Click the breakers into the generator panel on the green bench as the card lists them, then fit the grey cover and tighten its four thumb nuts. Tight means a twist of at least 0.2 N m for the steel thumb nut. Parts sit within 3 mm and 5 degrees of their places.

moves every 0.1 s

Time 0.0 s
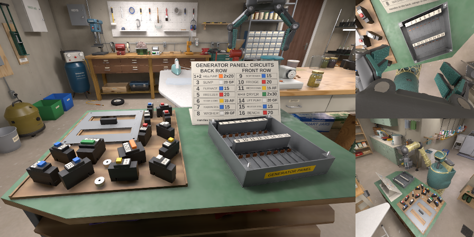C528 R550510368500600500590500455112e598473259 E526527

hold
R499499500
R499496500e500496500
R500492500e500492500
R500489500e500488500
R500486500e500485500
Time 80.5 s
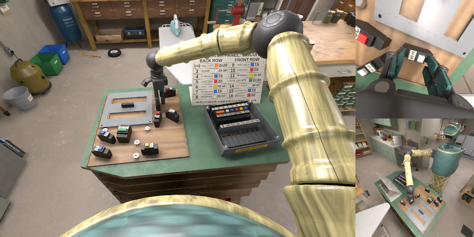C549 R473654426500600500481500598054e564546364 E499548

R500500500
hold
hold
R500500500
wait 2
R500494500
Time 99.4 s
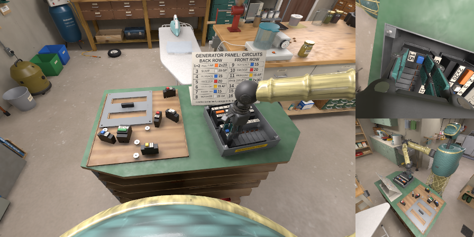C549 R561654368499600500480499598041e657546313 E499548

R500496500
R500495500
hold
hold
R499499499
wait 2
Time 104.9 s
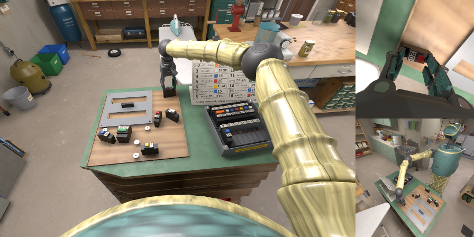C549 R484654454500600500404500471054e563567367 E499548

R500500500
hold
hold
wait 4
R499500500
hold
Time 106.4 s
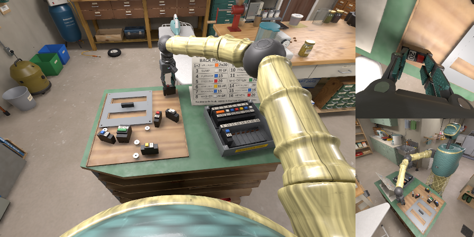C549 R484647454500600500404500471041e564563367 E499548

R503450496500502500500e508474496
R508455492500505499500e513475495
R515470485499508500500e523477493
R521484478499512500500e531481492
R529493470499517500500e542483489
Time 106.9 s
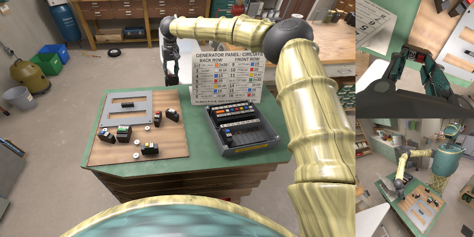C549 R490627448500600501401500483041e575550363 E499548

R536498463499521500500e551483484
R544500455499524500500e558481479
R548500449499527500500e562481474
R551500447499529500500e561482470
R552500446498530500500e560484466
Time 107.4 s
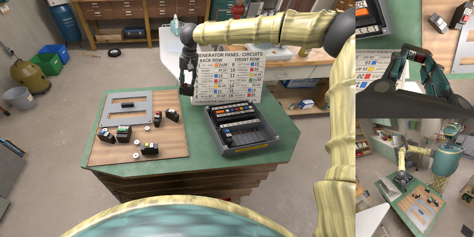C549 R514627423500600502404500530041e606539351 E499548

R552500445498530501500e558487463
R552501445498530500500e556489460
R552501445499530500500e554493457
R551502446499530500500e552496454
R549505448498529500500e549501454
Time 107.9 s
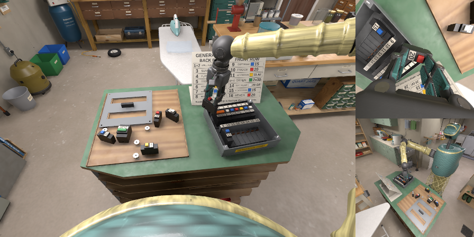C549 R543627394499600502436498577041e638534328 E499548

R547507451498528500500e545505454
R541508456498524499500e539509458
R534509463499520499500e532512464
R526509472499516499500
R519507479499512500500
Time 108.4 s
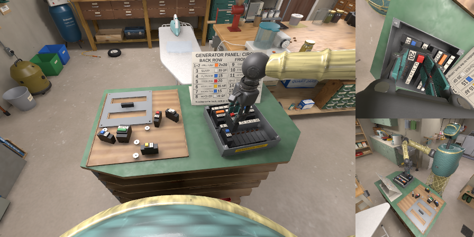C549 R564631372500600501473499596041e658539306 E499548

R511505487499507500500
R505502494499504500500
R502501498
hold
hold
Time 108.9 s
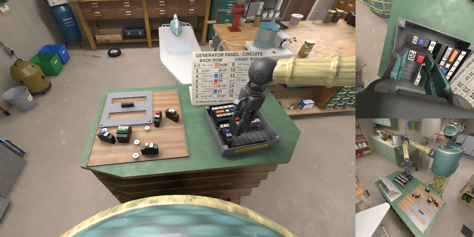C549 R568633369500600500480500598041e662540302 E499548

hold
hold
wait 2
R500511500501500500500
R500523500501500501500
R499529500e501513506
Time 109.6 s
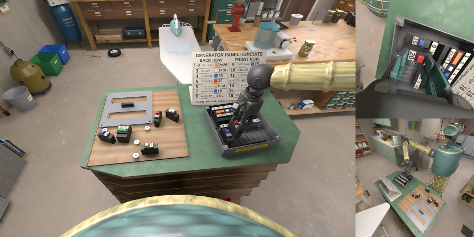C549 R568640369499600500480500598041e662542303 E499548

R499529500
R499524499
R499517499
R499514500
R500513500
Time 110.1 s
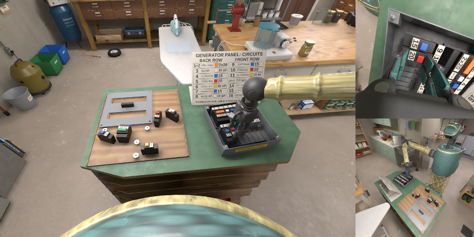C549 R568652369499600500480499598041e660546307 E499548

R500512500
R499511500
R499511500e501508502
R500510500e502508500
R500503500
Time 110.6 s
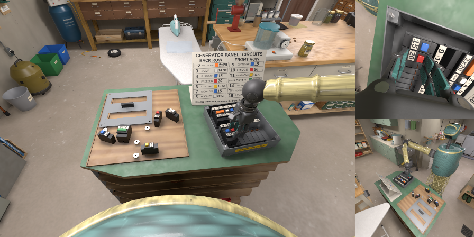C549 R568653369499600500480499598041e660547308 E499548

R500497500
R500496500
hold
R499495500
hold
R499499500
hold
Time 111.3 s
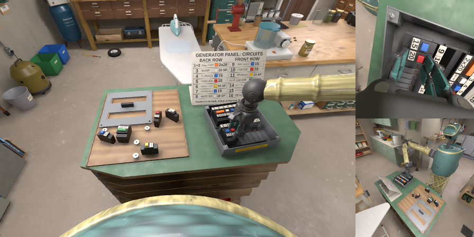C549 R568653368499600500480500598041e660547307 E499548

hold
hold
R500499499500500500513
hold
hold
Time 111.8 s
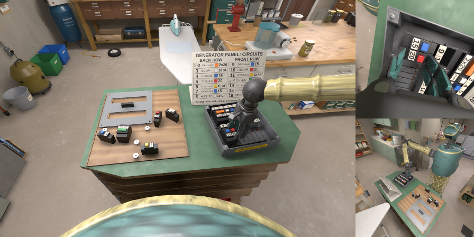C549 R568652369499600500480499598054e661547307 E499548

R499500500
hold
R499493500
R498484500500499500500
R493476499500497500500
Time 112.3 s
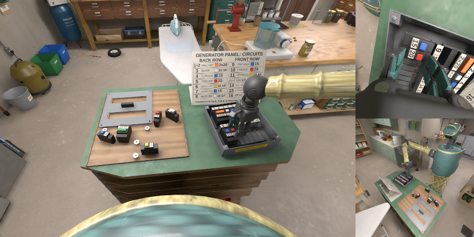C549 R567648369499600500479499598054e661545306 E499548

R486472497500494500500e495489501
R476477497500490499500e490489510
R467489495500487499500
R456497494500482500500
R447499492500478500500e466487537
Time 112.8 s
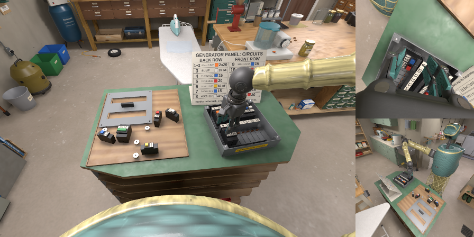C549 R549640366499600500455499589054e652538314 E499548

R439499491500475500500e457489543
R434500490500472500500e450489545
R431501489500471500500e445491545
R429500489500471500500e441494544
R428500489500470500500e438497541
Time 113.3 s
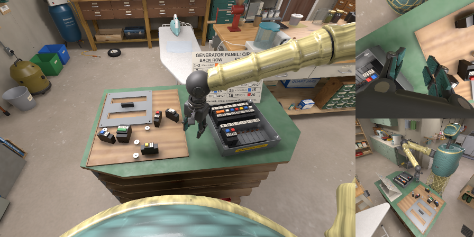C549 R512640360501600500415500553054e623532339 E499548

R428501490500470501500e436499537
R431502490500471501500e438502532
R436503491500473501500e441505527
R444506492500477501500e447509522
R452507493500480501500e454509517
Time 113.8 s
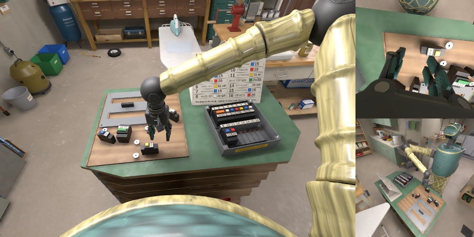C549 R477642355501600500400501505054e589534355 E499548

R462506495500484501500e464508512
R472506496500488501500e474508508
R483504498501493501500e484506505
R491502500501496501500
R496501500
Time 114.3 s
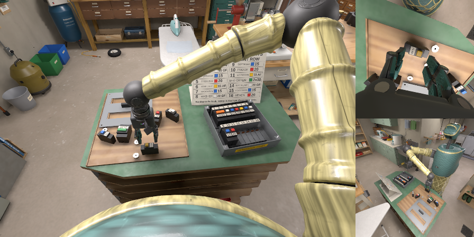C549 R466644353500600500401500488054e576537360 E499548

hold
hold
R499511500
R498521500500501500500
R499523500e494514505
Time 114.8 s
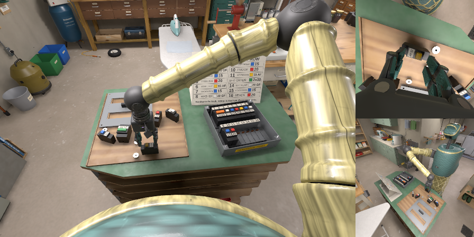C549 R465650353500600500401500489054e574539361 E499548

R500518500
R500510499
R500503499500500500500
hold
R500500500500500500477
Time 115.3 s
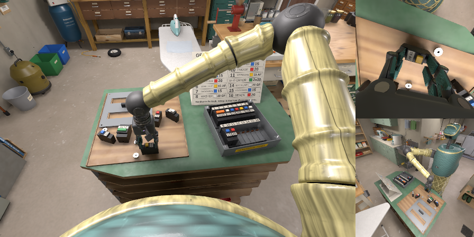C549 R465654353500600500401500489054e573542362 E499548

hold
R500500500
hold
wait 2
R499495500
R499486500
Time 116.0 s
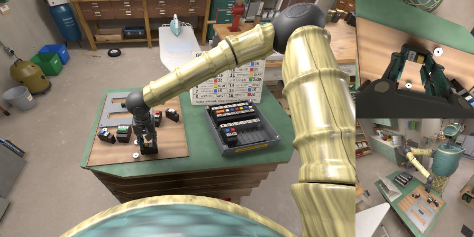C549 R465653353500600500401500489041e573541362 E499548

R500471500e507485494
R501458499e510479491
R504452500500502500500e514475489
R508455501500504500500e517476488
R516468503499506499500e522484489
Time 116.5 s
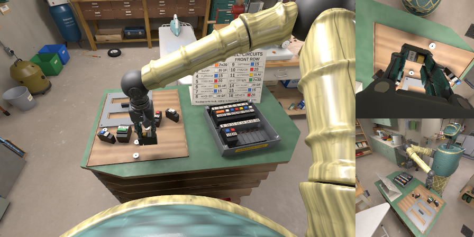C549 R467632353500600501400500492041e580530357 E499548

R525481504499509499500
R536492505500514500500
R545497507500518500500e544495484
R555499508500521500500e552500480
R562499509500524500500e558498473
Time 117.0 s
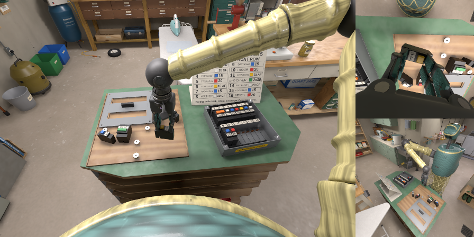C549 R489627357500600500402500521041e602526348 E499548

R566500509499526499500e560500469
R568499509499527499500e560503465
R569499510500527499500e560505461
R570500510500527499500e556508459
R569500511500528499500e554511457
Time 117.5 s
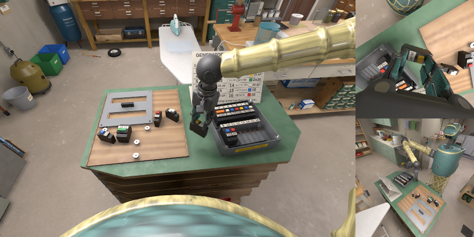C549 R527627362499600500425500566041e635529328 E499548

R569501511500528499500e550513455
R565504510500526499500e544515457
R560506509500524499500e538517460
R553507509500521499500e529517467
R544508508500517499500e523515473
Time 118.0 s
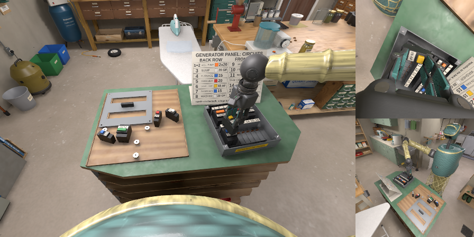C549 R562630368499600500464500593041e659538305 E499548

R533508506500513499500e517512480
R524507504500510499500
R515504503500506499500
R507502501500503499500
R502500501
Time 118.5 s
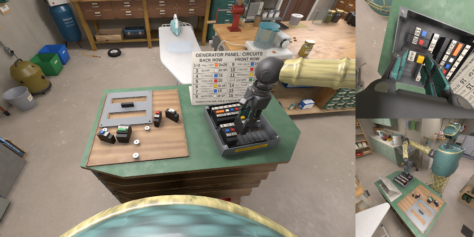C549 R574633370500600500480500598041e665543298 E499548

R500499500
hold
hold
hold
hold
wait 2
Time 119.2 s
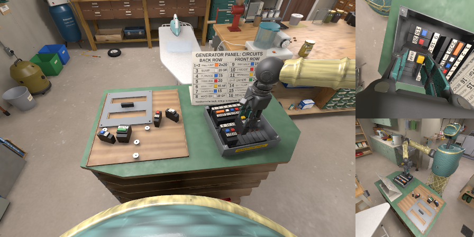C549 R574633370500600500480500598041e665543298 E499548

R499511500500500501500
R499523501
R500529501
R500528500
R499523499
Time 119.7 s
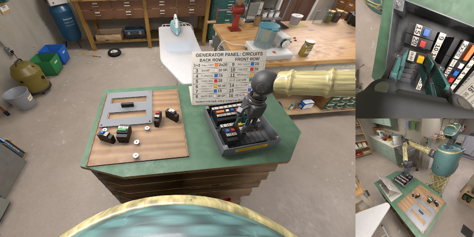C549 R574646370500600500480500598041e664545301 E499548

R499518499
R499514500
R499512500
R499511500
R500511500
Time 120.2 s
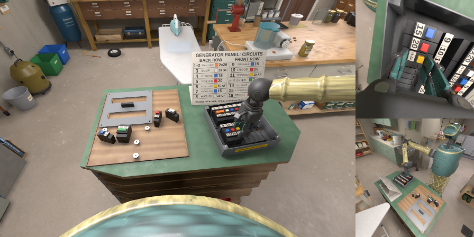C549 R574653370500600500480500598041e663547304 E499548

R500509500
R500507501
R500501501
R500496501e503501498
R500494501e503501498
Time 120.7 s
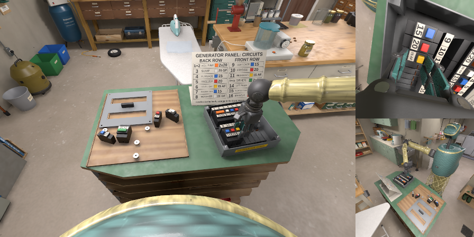C549 R574655370500600500480500598041e663548304 E499548

Re502499498
R500494501
hold
R499499500
hold
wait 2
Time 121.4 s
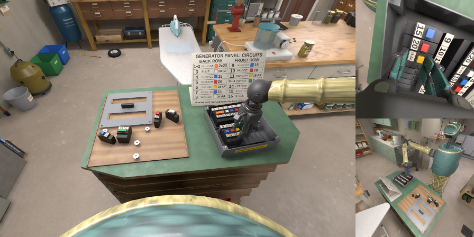C549 R574655370500600500480500598041e663549304 E499548

R500499499500500500513
hold
hold
R499500500
hold
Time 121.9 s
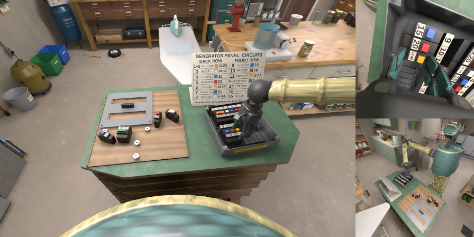C549 R574655370500600500480500598054e663549304 E499548

R499492501
R498482501500501500500
R492474500
R484470500e496489502
R474476500500501500500
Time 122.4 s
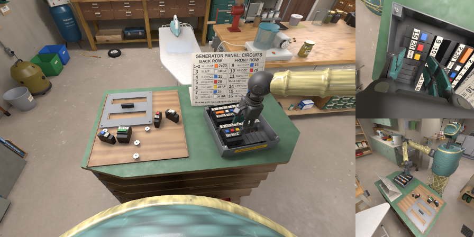C549 R571644370500600500481500598054e662544304 E499548

R464489500500502500500
R452497501500502500500e469484536
R442499502500502500500e461485543
R435499501499503500500e452485548
R429499501500503500500e445485549
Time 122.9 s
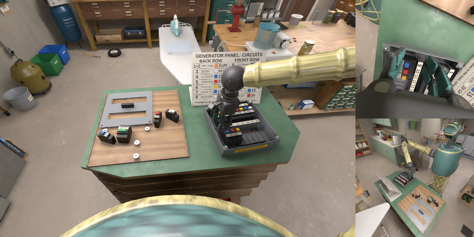C549 R543641371500600500485500599054e643535323 E499548

R426500501500503500500e440488548
R425500501500504501500e438491544
R425500502500504501500e436493540
R426500501500503501500e434495535
R426500501501503501500e433498531
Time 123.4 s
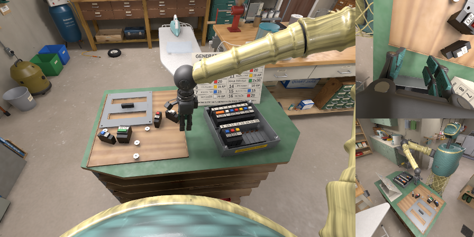C549 R502641371501600499492501600054e607530347 E499548

R425500502501503501500e433500527
R425501502500504501500e431504524
R425503502500504501500e431505519
R427504502501503501500e433508515
R431505501501503501500e436512512
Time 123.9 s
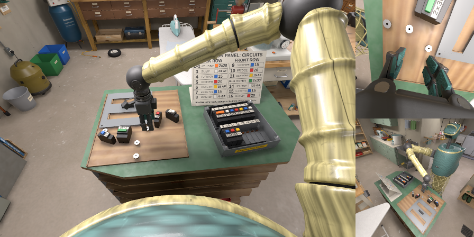C549 R461642371501600500498500600054e569532359 E499548

R439506502501503501500e443511508
R448507502501502501500e451510504
R459506502500502501500e462509502
R470504501e473508501
R481502501e483504500
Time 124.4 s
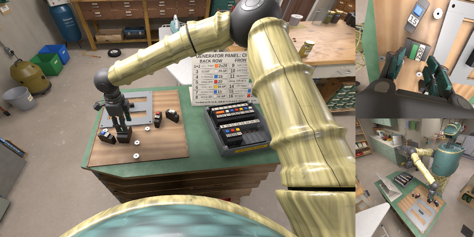C549 R435645372500600499503501600054e544537361 E499548

R491502501e492503500
R496500501e496501500
R499500501e499500500
Re501500500
hold
